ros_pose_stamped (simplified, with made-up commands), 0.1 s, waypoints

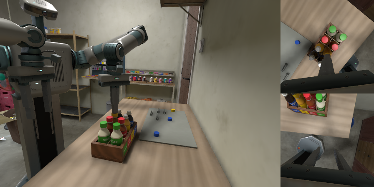R 407 -155 979, 1 0 -100, 40 -92 0, 60. L 541 92 950, 1 0 -100, -36 -93 -1, 0. Base. Camera 978 -325 1180, -56 79 -24, 81 59 4
right_pose: {position: {x: 0.4073, y: -0.1551, z: 0.9789}, orientation: {x: 0.979, y: 0.204, z: 0.003, w: 0.000}}
right_gripper: {position: 0.0598}
left_pose: {position: {x: 0.5408, y: 0.0923, z: 0.9496}, orientation: {x: -0.983, y: 0.184, z: -0.005, w: 0.002}}
left_gripper: {position: 0.0000}
base: {forward: 0.0000, left: 0.0000, turn_left: 0.000}

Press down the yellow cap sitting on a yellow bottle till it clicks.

right_pose: {position: {x: 0.4110, y: -0.1553, z: 0.9781}, orientation: {x: 0.979, y: 0.203, z: 0.000, w: -0.001}}
right_gripper: {position: 0.0606}
left_pose: {position: {x: 0.5432, y: 0.1037, z: 0.9647}, orientation: {x: -0.983, y: 0.184, z: -0.004, w: 0.000}}
base: {forward: -0.0006, left: -0.0003, turn_left: 0.000}
